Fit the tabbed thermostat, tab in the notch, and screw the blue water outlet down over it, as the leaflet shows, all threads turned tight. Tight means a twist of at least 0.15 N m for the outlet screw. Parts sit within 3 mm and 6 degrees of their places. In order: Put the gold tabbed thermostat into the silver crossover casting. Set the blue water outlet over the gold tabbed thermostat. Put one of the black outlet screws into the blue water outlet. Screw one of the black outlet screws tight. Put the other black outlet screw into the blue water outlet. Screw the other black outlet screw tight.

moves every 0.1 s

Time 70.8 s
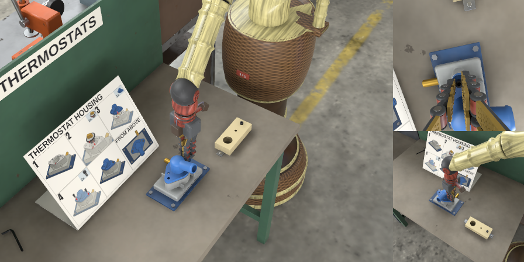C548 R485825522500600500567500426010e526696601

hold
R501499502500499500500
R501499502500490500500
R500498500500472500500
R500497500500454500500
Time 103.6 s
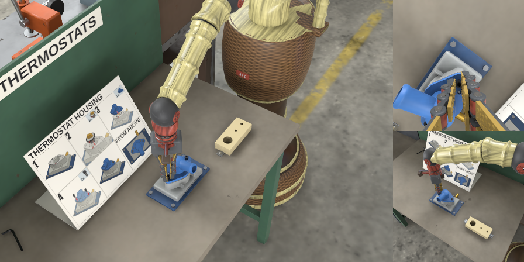C548 R472825502500600500400500499009e519717589

R500498502499514500500
R500498502500500500500
R500499502500490500500
R500499502500472500500
R500498502500454500500
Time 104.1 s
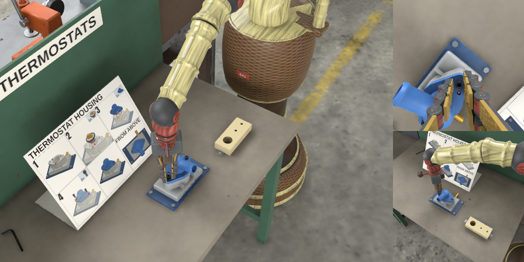C548 R472825502500600500401500487017e519717589

R499497502500445500500
R500498502500444500500
R500498502500444500500
R500498502500443500500
R500498502500443500500
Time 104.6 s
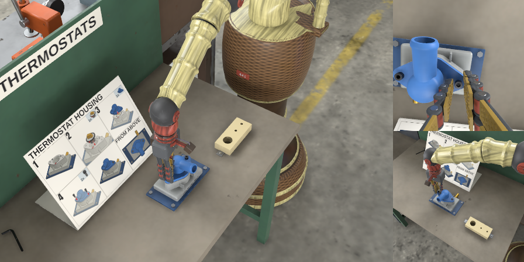C548 R472825502500600500459500409017e519717590

R500498502501443500500
R500498502501443500500
R500498502500444500500
R500498502500444500500
R500498502500443500483
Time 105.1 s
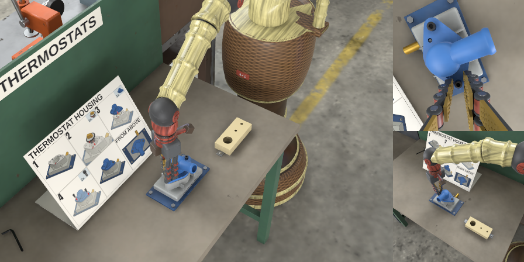C548 R472825502500600500564500424017e519717590

R500498502500443500500
R499498502500448500500
R499498502500469500500
R500498502500496500500
R500498502500525500500
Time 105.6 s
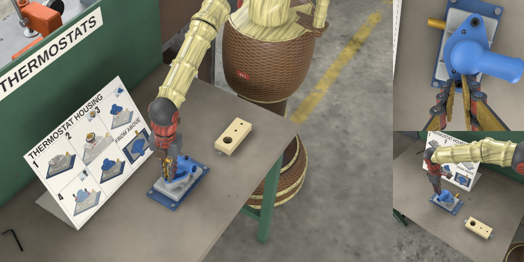C548 R471825502500600500594500465011e519718590

R500498502500546500500
R501498502499555500500
R501498502499557500500
R501498502500557500500
R501498502500557499500
